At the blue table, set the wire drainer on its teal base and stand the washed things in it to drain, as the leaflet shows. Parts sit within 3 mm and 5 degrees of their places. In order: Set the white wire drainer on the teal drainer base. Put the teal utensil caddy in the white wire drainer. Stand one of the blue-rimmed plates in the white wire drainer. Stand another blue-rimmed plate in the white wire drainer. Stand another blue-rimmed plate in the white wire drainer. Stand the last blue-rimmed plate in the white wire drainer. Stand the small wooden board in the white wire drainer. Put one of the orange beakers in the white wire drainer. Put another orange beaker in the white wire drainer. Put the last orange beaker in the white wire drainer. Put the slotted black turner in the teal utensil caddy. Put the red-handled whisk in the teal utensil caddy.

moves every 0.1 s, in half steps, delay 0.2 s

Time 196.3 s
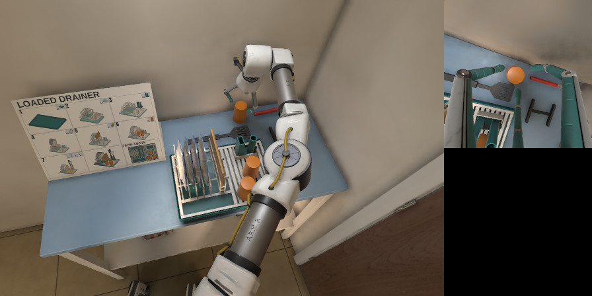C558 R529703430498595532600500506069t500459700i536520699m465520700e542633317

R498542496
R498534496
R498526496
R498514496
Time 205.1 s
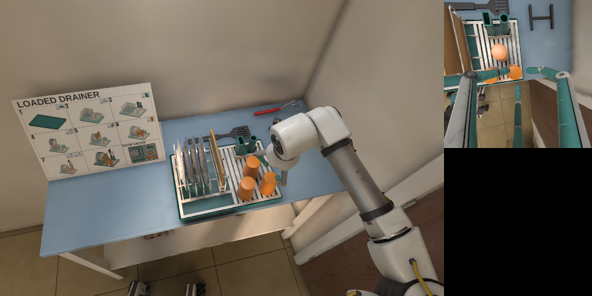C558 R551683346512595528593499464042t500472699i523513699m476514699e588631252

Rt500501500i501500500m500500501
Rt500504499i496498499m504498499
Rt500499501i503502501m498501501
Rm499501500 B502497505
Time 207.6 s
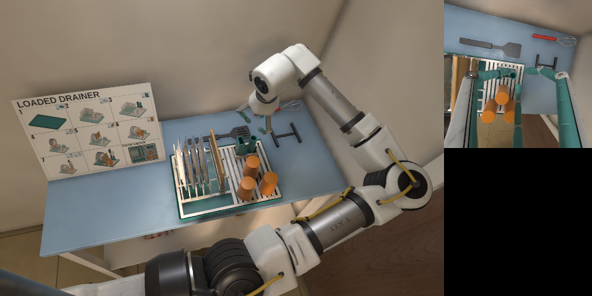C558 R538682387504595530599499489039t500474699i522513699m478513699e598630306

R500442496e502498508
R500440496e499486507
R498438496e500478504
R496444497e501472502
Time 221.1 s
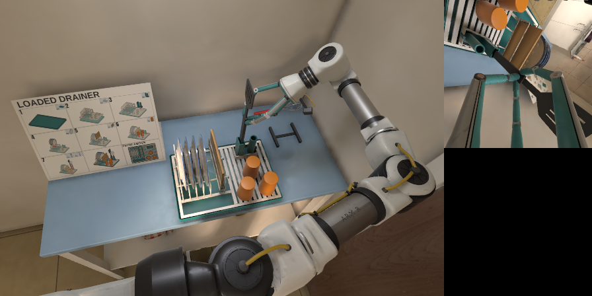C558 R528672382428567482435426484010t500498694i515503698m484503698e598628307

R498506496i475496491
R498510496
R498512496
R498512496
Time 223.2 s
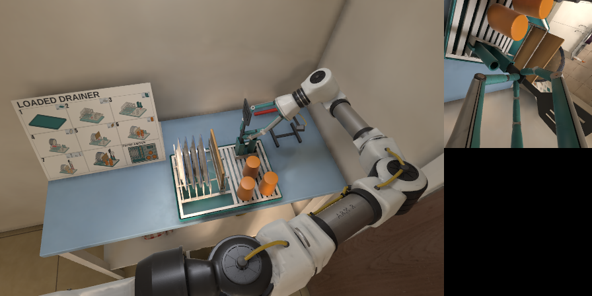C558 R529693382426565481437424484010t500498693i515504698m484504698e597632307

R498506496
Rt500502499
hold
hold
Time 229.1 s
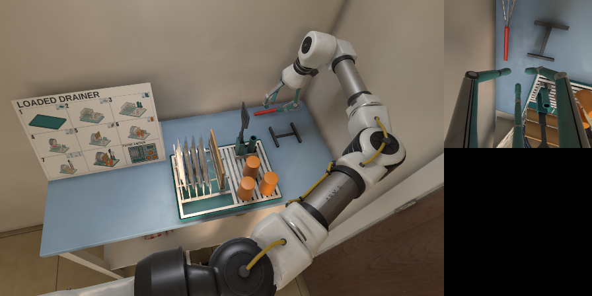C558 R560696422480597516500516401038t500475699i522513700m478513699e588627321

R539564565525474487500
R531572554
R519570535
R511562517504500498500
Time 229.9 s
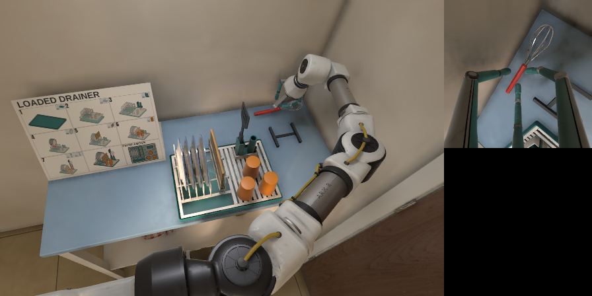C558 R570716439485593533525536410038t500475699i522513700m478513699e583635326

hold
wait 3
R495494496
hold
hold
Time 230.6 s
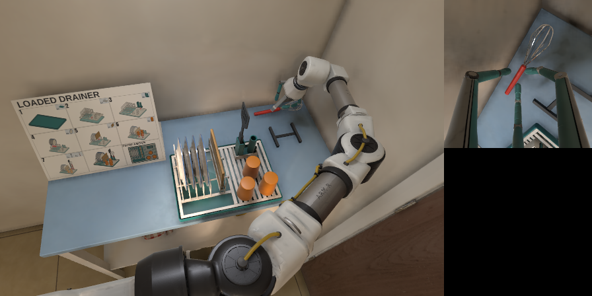C558 R570716439486593533525536410038t500475699i522513700m478513699e583635326

hold
R495504498
R493514499
R493526499
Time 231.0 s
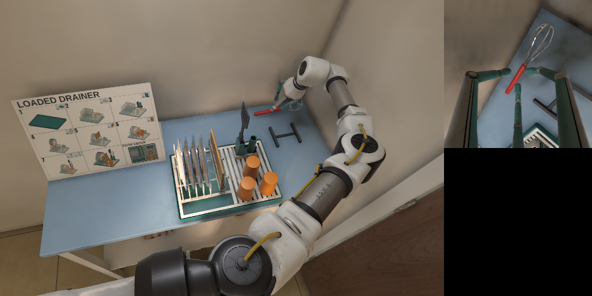C558 R569716439486593533525536410038t500475699i522513700m478513699e584635326

R495532498
R496532497
R498532496
R498526496
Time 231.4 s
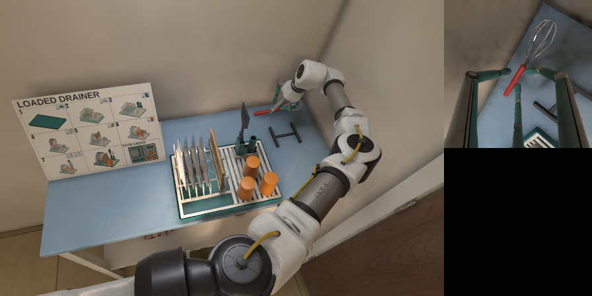C558 R569722440486593533525536410038t500475699i522513700m478513699e582637327

R498520496
hold
hold
R496498497
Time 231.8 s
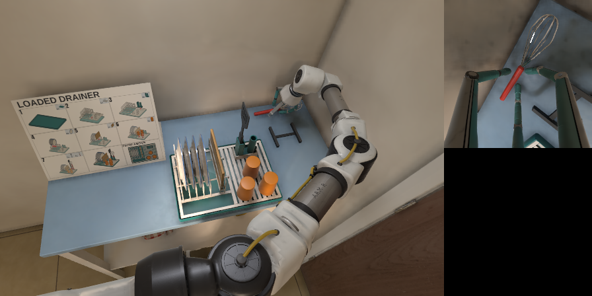C558 R569726439486593533525536410038t500475699i522513700m478513699e582639327

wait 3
Rt500505500i496497500m504497500
hold
Rt500505500i496497500m504498500
Rt500505500i495498500m504498500
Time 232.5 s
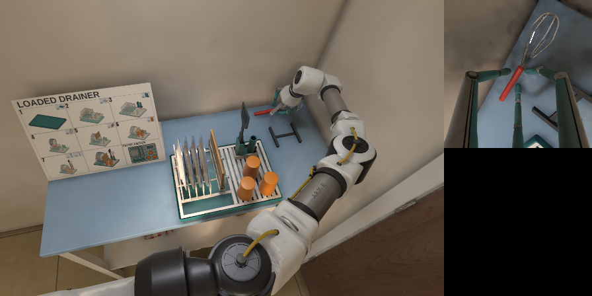C558 R569726440486593533525536410033t500478699i520511700m480511699e581639327

Rt500505500i495498500m504498500
Rt500505500i495498500m504498500
Rt500499500i496497500m504497500
Ri500499500m504497500
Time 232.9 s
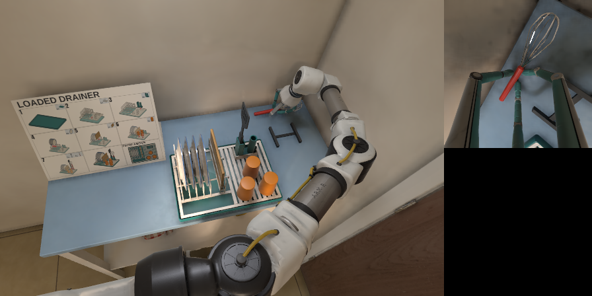C558 R569726440486593533525536410022t500483700i514509700m484509700e581639327

Rm505497500
Rt500503499i498498499m501499499
Rt500510497i489493496m507495496
Rt500516495i482489493m514490493
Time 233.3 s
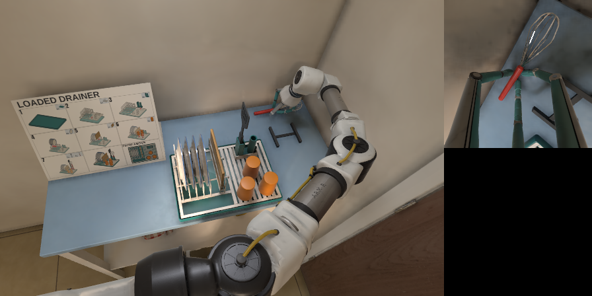C558 R569726440486593533525536410020t500481700i513508700m489507700e581639327

Rt500518494i481487492m518488492
Rt500518493i487487493m513488494
R498486496502500499500t500519493i491488495m510489495
R498470496505498497500t500517494i492487495m509488495
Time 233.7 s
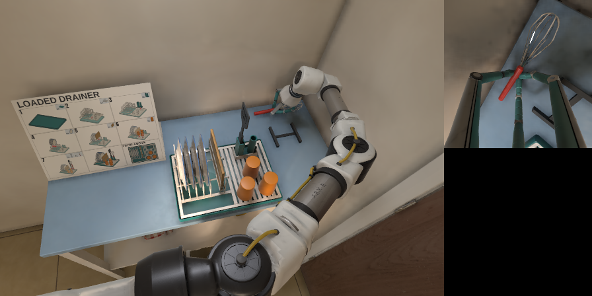C558 R569726440486593533525536410009t500483699i504506697m495506697e581639327

R497452495511494492500i492486494m509487495
R495438491520488487500e536468465
R492430489528484480500i486489493m514490494
R491430487532480479500
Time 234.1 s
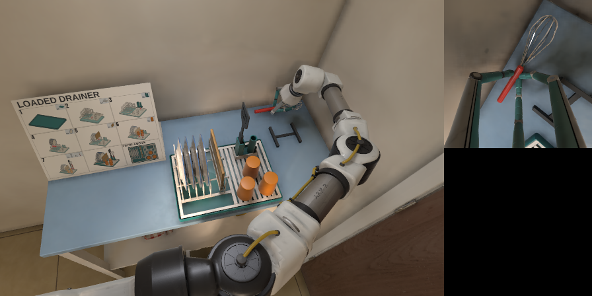C558 R569722440487592536527539412009t500483699i504506697m495505697e585636324

R488434486532478479500
R485436485531478477500
R483438484531478477500
R480438479531476477500i487487493m513488493
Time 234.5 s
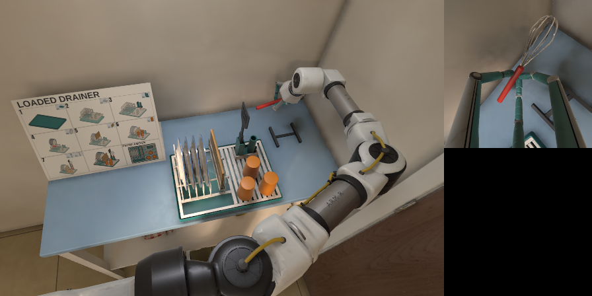C558 R568711439493586551542549424009t500483699i504506697m495506697e593631315

R478442476531476477500
R476442472531476477500
R474446469531476477500
R472450465529474478500
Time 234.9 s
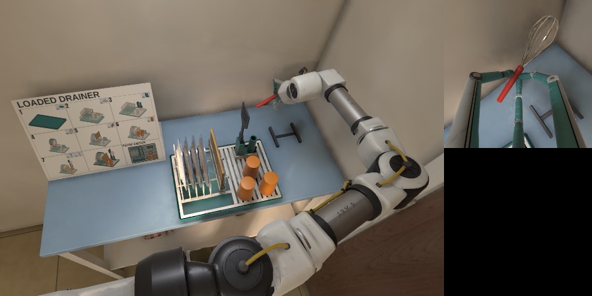C558 R565700437496576565559555440009t500483699i504506697m495506697e598628306

R469454460529474478500
R469458455527472479500
R468460453527472479500
R469464451527472479500
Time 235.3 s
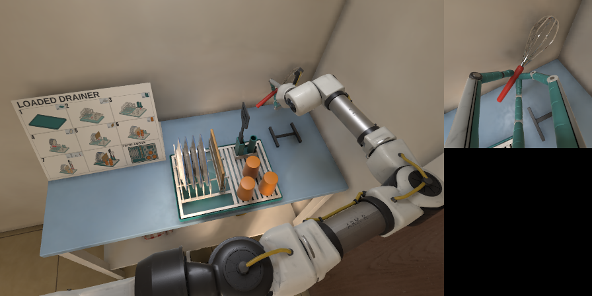C558 R561691432495564577573555459008t500483699i504506697m495506697e603627296

R471466450527470479500
R470470448525470480500
R472470447526470481500
R471472445526468481500
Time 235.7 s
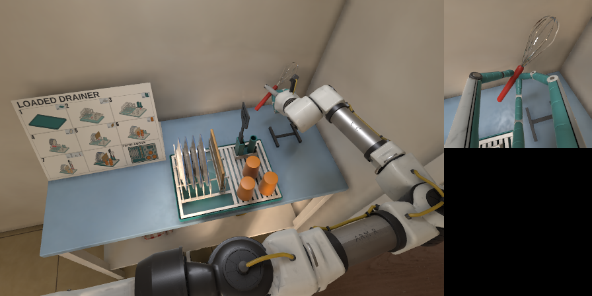C558 R556685425489552585585550481008t500483699i503506697m495506697e606626286

R472474444526468481500
R474476443525468482500
R474478443525466484500
R476478443525466484500
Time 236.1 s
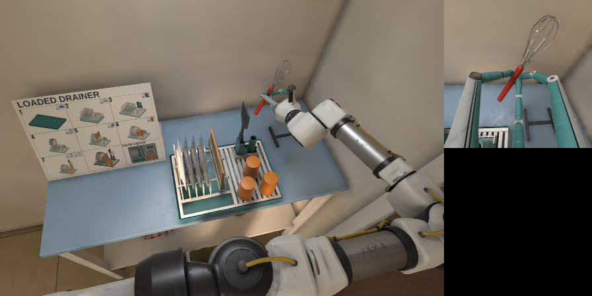C558 R551680417478540589591541503008t500483699i503506697m495506697e608624276

R479480443526466486500
R479480443526466486500t500517495i488487493
R478482442527466488500
R478484442527464488500
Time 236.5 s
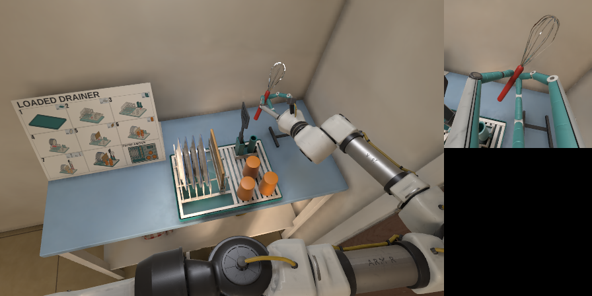C558 R547676408465530589592530526008t500483699i503506697m495506697e609619268

R480486441526464489500
R481486440526464489500
R485490438526464489500
R488494436526466489500
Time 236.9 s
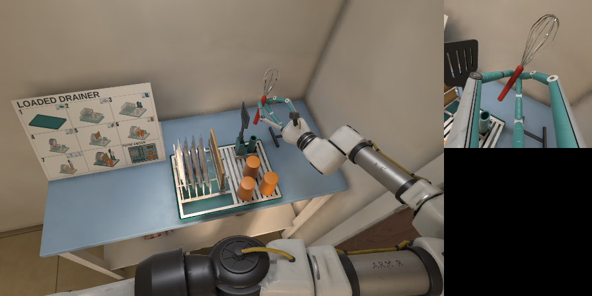C558 R543673398449519584586518548008t500483699i504506697m495506697e609612265

R494504442523470492500
R498516454516478496500
R499520469510486497500
hold
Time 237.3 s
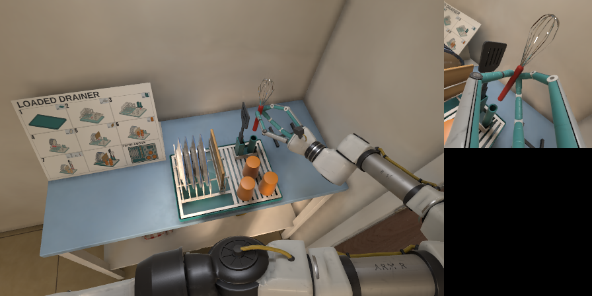C558 R541672388435511575576505565008t500483699i504506697m495506697e609611263

hold
hold
hold
Ri489486493
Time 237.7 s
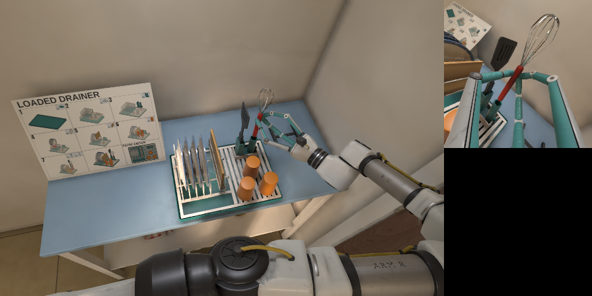C558 R541674385432510573573503568008t500483699i504506697m495506697e609612263

hold
hold
Ri487489493m513490494
hold
R497498499
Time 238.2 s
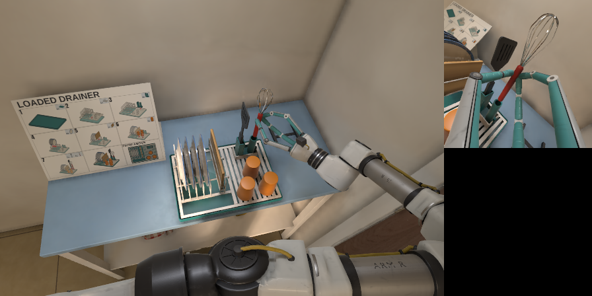C558 R541674385432510573573503568008t500483699i504506697m495505697e609612263

hold
hold
R497506499
R497512499
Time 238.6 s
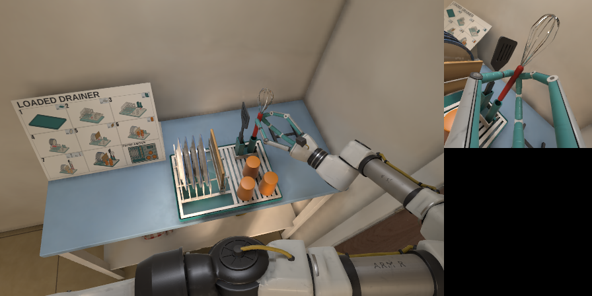C558 R541674385432510573573503568008t500483699i504506697m495506697e609612263

R497516499
R497516499
R497514499
R499514498
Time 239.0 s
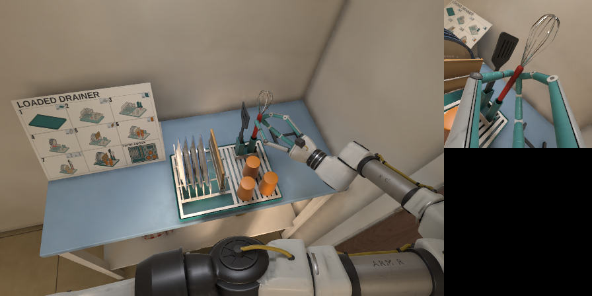C558 R541677385432510573573503568008t500483699i504506697m495506697e609613265

R499514498
R498512496
R498508496
hold
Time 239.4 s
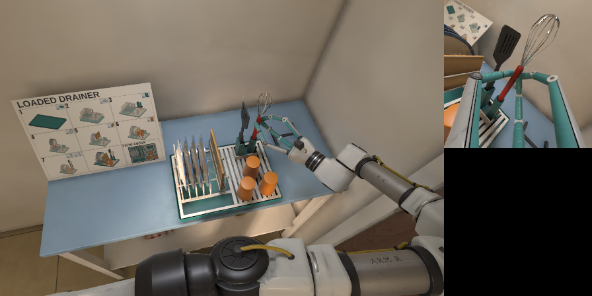C558 R541680385432510573573503568008t500483699i504506697m495506697e609614266

hold
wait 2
R496504497502500499500
R495514496503500496500
R494524497
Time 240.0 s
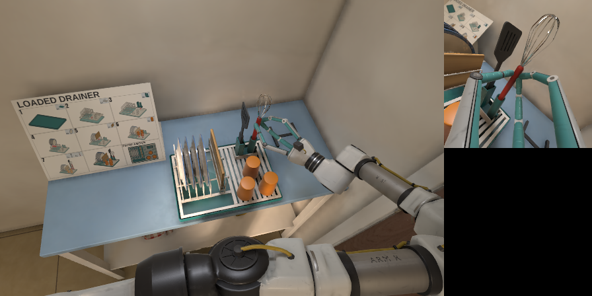C558 R541681385432510573573503568008t500483699i504506697m495506697e609615267

R494532497503500496500
R495538496
R498540496
R498542496502500499500
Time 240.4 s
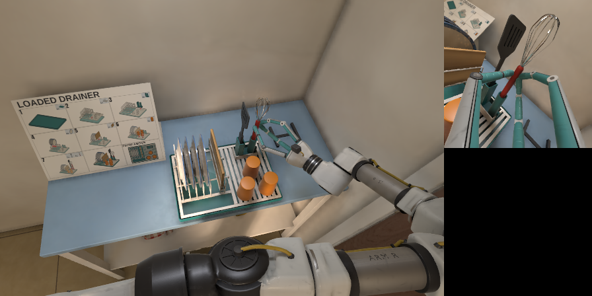C558 R540685385432510573573501568008t500483699i504506697m495506697e609617269

R496540497
R496536497
R496528497
R498518496i488487493m514489493
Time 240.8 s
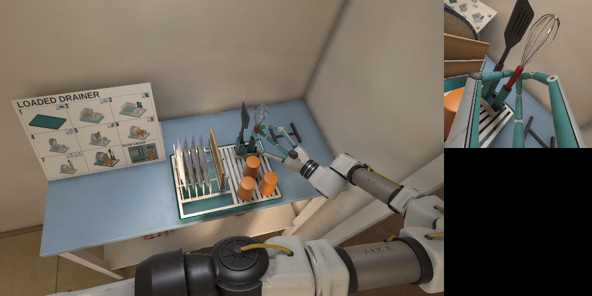C558 R540693385432510573573500568008t500483699i504506697m495506697e609620273

R498510496
hold
hold
hold
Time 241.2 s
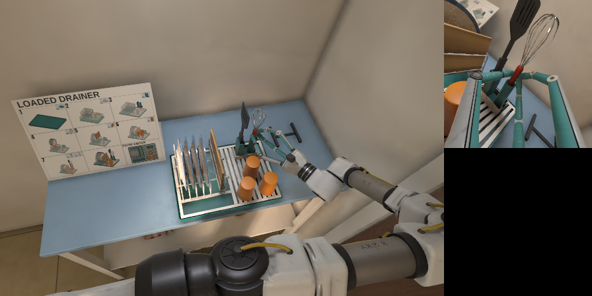C558 R540696385432510573573500568008t500483699i504506697m495506697e609621275

R498498496
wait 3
Rt500513496i491490495m511492495
Rt500504499i497497499m504497499
Rt500499500i501500500m499500500
Rt500499500i501500500m499500500
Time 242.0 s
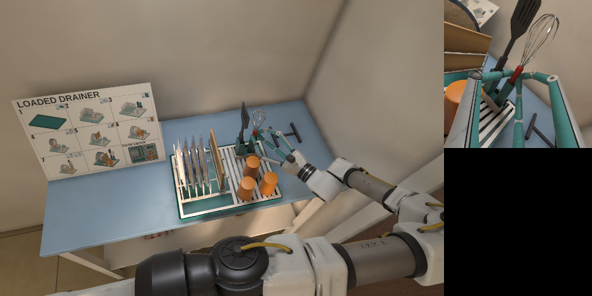C558 R540696385432510573573500568009t500483699i504506697m495506697e609621275

Rt500499500i502501500m498501500
Rt500498500i502501500m498501500
Rt500495499i507503500m493503500
Rt500495500i510504501m491503501
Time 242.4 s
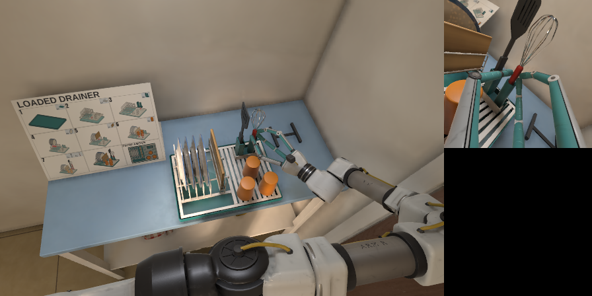C558 R540696385432510573573500568014t500480699i506508698m492507698e609621275

Rt500498500i510503501m492503501
Rt500502500i507501501m495502501
Rt500503500m497501501
Ri502500501
